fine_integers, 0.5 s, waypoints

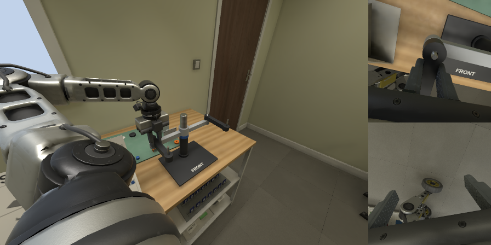R 100 -499 792, 0 0 -100, -87 -50 0, 110. L 221 459 976, 0 1 -100, 100 6 0, 21. Base. Head 55 30. Camera 92 74 1294, 50 71 -50, 82 -57 0
10045,-49945,79201,27189,-15683,-2,11000,22143,45886,97636,-21442,-22874,-44,2122,0,0,0,9600,5224

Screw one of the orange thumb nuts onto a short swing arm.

10049,-49942,79203,27189,-15682,-1,11000,22142,45884,97633,-21442,-22874,-45,3822,16,1,0,9598,5224
